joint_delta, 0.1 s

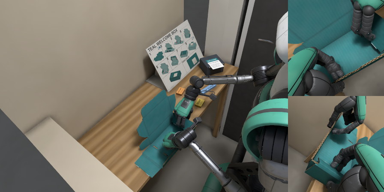R joints 20 25 -39 103 56 -70 -43, 388 -10 43, 3 4 -100, 14 99 4, 28, tips 15 26 124, 24 68 124, 6 69 125, -10 41 61, -22 40 55. L joints -12 13 -11 125 13 -78 11, 357 133 39, -16 -12 -98, -97 18 14, 7, tips 16 -34 124, 24 -56 125, 9 -55 125, -10 -43 56, -22 -42 51. Torso joints 330. Base. Camera 108 591 910, 47 -54 -70, -82 -55 -13

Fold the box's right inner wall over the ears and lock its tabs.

R501499499498500500499485t500503500i500498500m500499500r500500499l500500499 L449507524565505546505526t499515500i500484501m500483500r500502504l500501503 B500500500
